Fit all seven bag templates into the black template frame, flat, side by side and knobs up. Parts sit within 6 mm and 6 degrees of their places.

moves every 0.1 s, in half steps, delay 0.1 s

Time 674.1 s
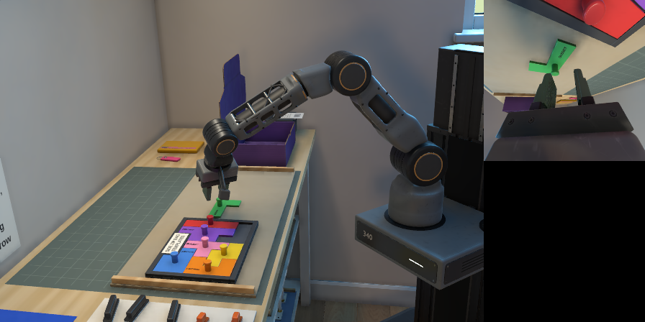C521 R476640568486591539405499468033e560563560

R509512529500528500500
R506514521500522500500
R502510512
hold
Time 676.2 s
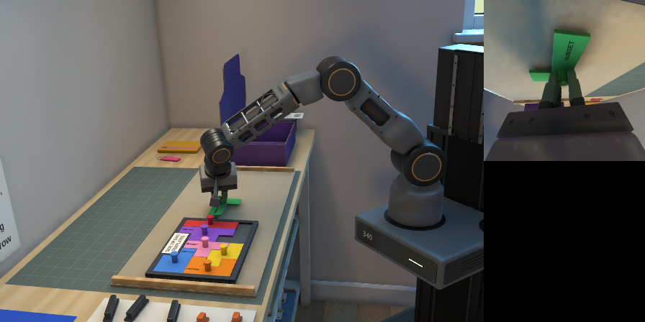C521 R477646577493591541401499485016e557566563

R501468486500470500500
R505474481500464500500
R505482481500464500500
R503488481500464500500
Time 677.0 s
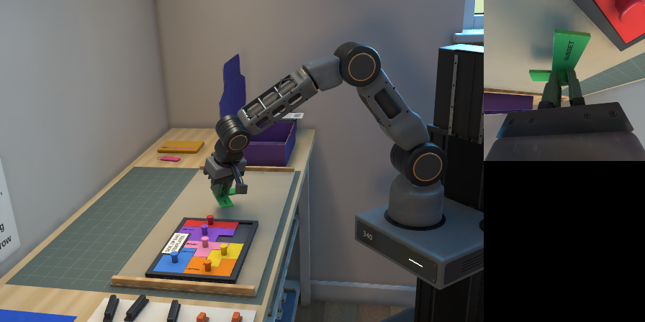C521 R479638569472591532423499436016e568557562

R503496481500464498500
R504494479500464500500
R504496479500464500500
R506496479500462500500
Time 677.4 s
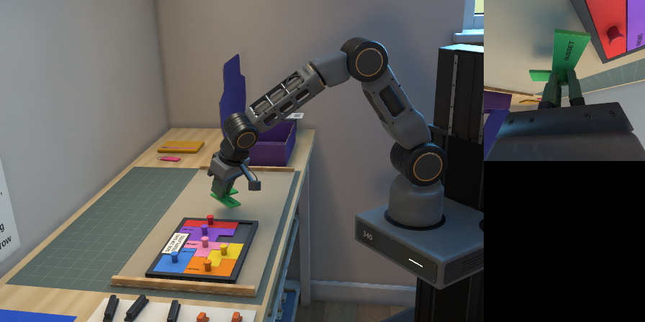C521 R479638564465591524444500417016e572555562

R504498479500462500500
R504496479498462500500
R504498479498464498500
R506498479500464500500
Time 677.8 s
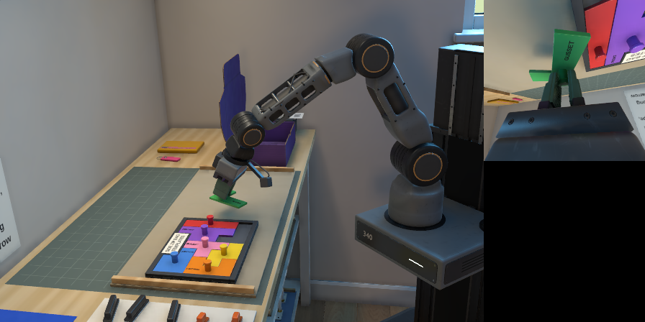C521 R480637559460591512469499405016e575554563

R506498479500462500500
R506498479500462500500
R504500479500462500500
R506500479500464500500
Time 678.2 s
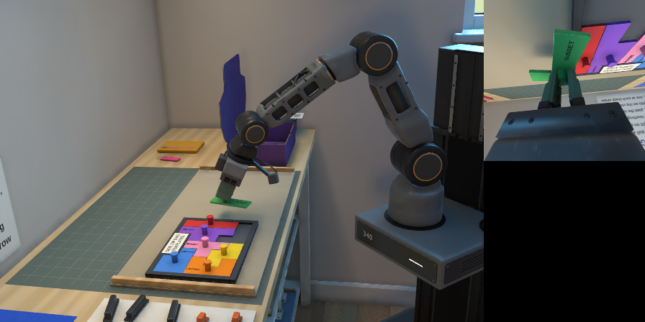C521 R482637555457590501498500400016e577553563

R506500479500464500500
R506500479500462500500
R506500479500462500500
R506500479500462500500
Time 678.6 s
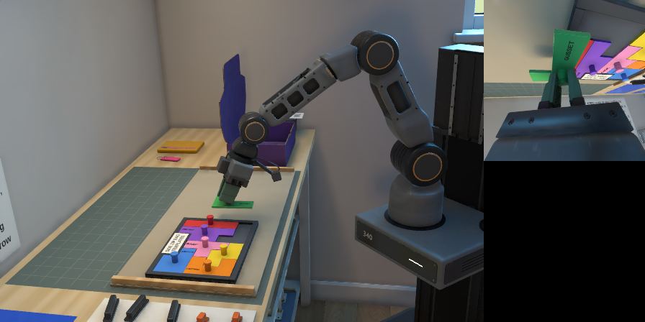C521 R483637550459590489525500403016e578552564

R508500478500462500500
R508500478500462500500
R508500478500462500500
R506500479500462500500
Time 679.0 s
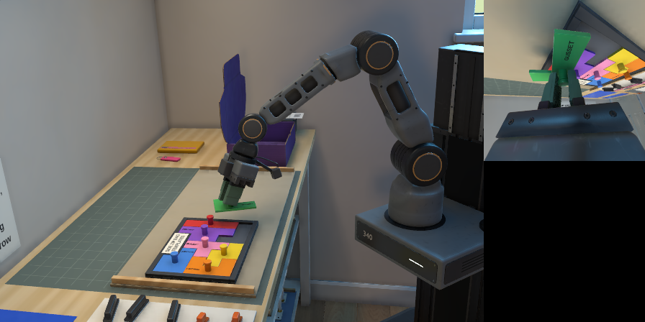C521 R485637545463590478552500414016e577552564

R509502480500462500500
R509502480500462500500
R508502478500462500500
R508502478500462500500
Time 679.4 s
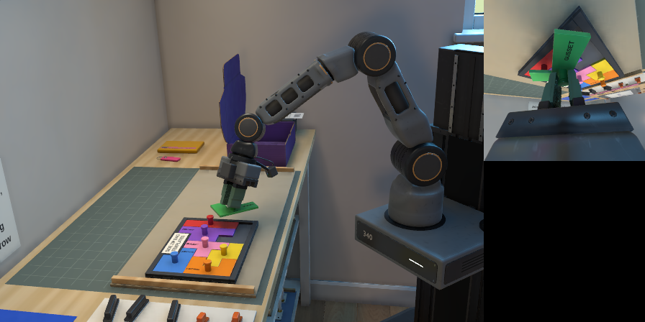C521 R486637540471590469574501433016e575553564

R509502480500462500500
R509502480500464500500
R509504480500464500500
R509506480500462500500
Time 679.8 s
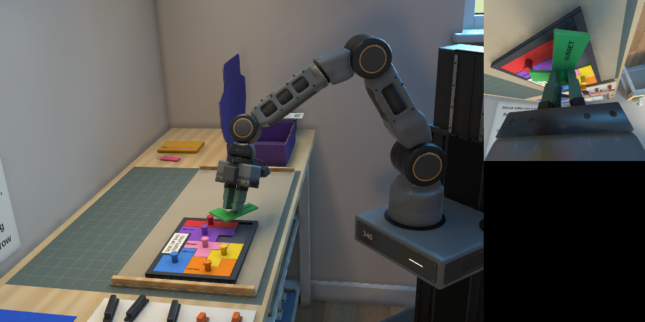C521 R488638536481591462590501456016e573555563

R509506480500462500500
R509506480500464500500
R509506482500464500500
R509508482500464500500
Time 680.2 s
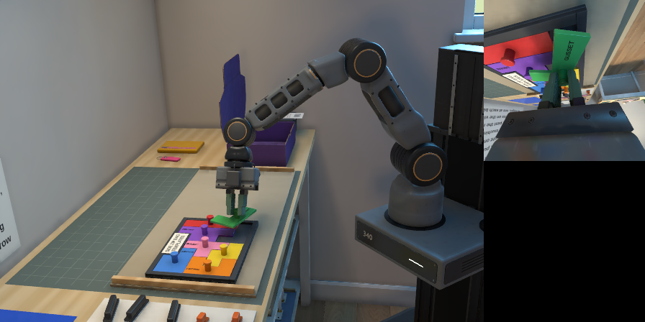C521 R490639532492591458599501483016e569557562

R509514482500464500500
R507518482500466500500
R507520484500470500500
R504518491500482500500
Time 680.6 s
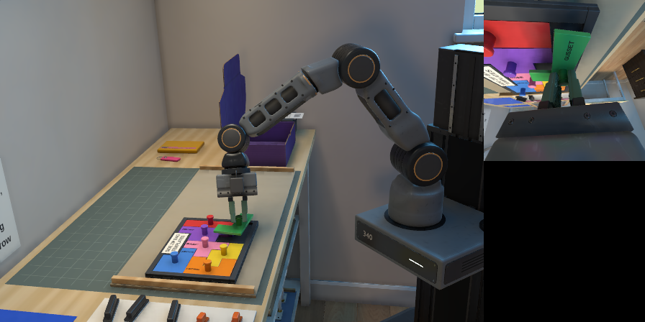C521 R492643528503591458600501509016e565560560

R504514497500492500500
R500506500
R500502500
hold
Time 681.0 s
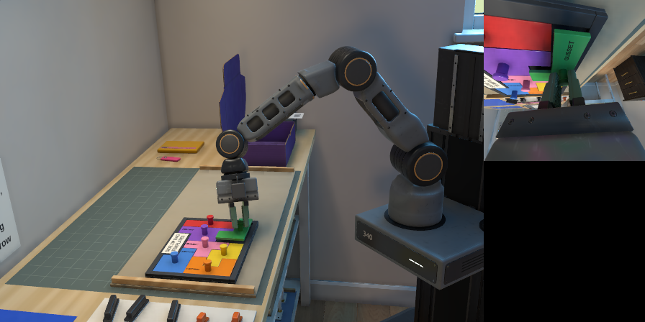C521 R492645527504591458599501513016e564560560

R500500500
hold
R500504500
R500508500
R500510500
R500510500
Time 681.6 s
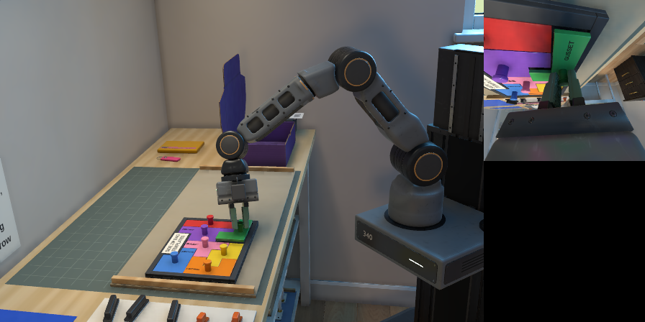C521 R492646527504591458599501513016e563561560

R500508500
R500506500
hold
hold
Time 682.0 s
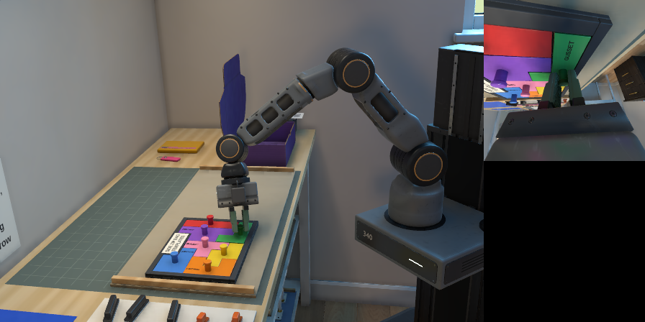C521 R492648527504591458599501513016e563561560

hold
R500500500500498500510
hold
hold
hold
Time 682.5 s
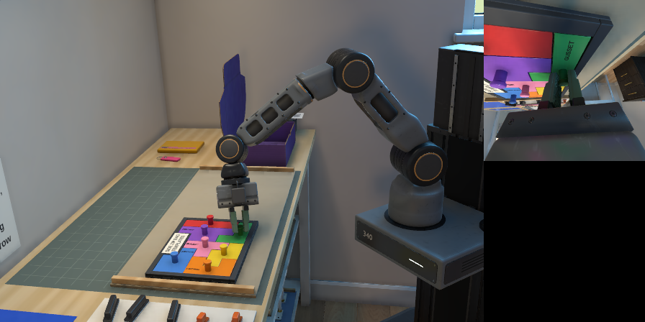C521 R492648527505591458599501514016e562561560

hold
hold
hold
hold
R500488500
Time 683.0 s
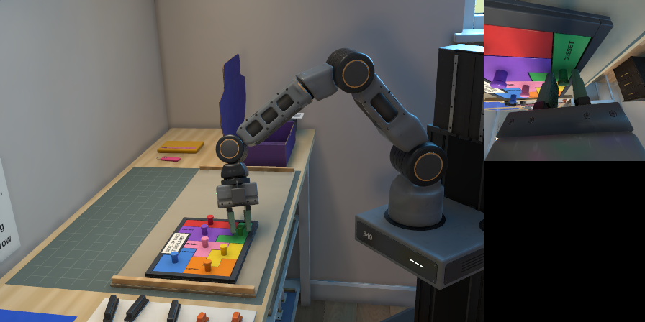C521 R492648527505591458599501514026e562561560

R502472500500500500540
R504448501500500500540
R511430504500502500540
R528420511498500500540
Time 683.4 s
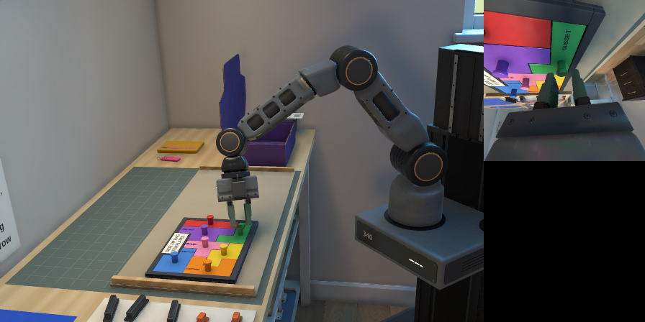C521 R493640527505591458599501513031e567558561

R550424517500500500540
R565434523500500500540
R571446524500500500540
R574454525500500498532
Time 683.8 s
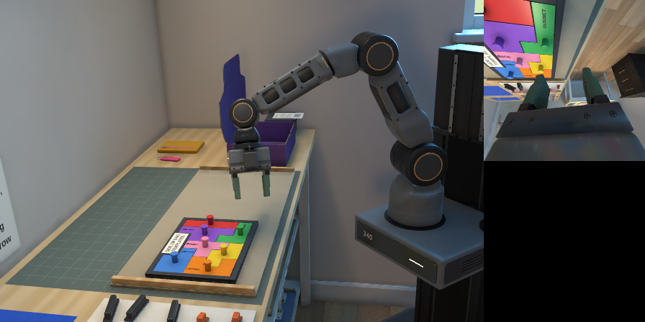C521 R505624531504591458599502513067e583550564

R569464524
R550476517
R530486511
R515494505
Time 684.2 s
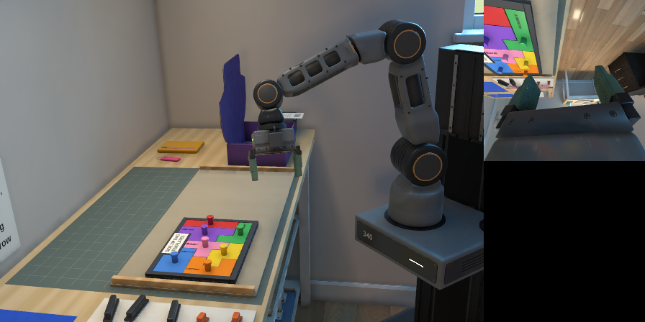C521 R517617536504591458599502513094e596547566

hold
hold
hold
hold
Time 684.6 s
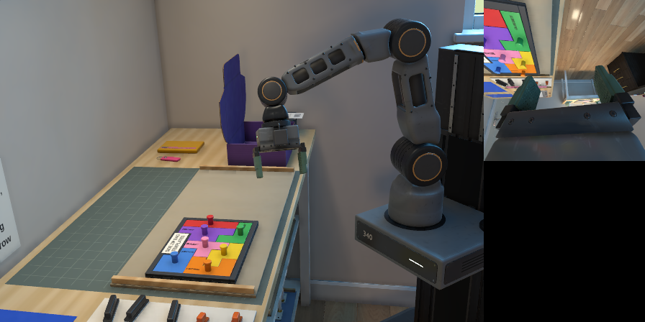C521 R519617536505591458599501513094e596547566

hold
hold
hold
hold
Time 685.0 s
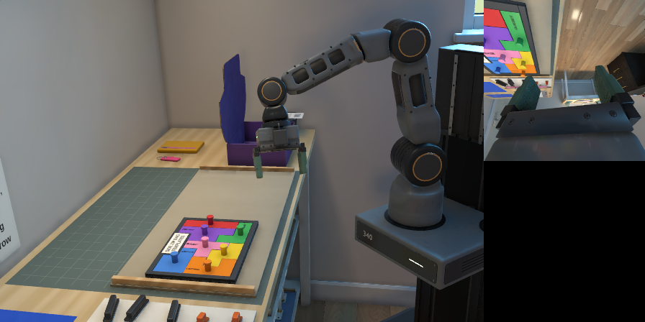C521 R519617536505591458599501513094e596547566

hold
hold
hold
hold
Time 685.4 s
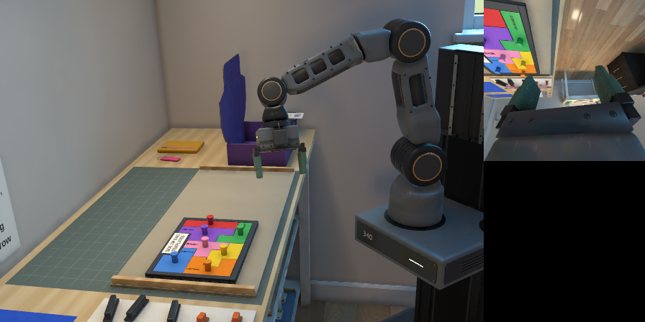C521 R519617536505591458599501513094e596547566

done
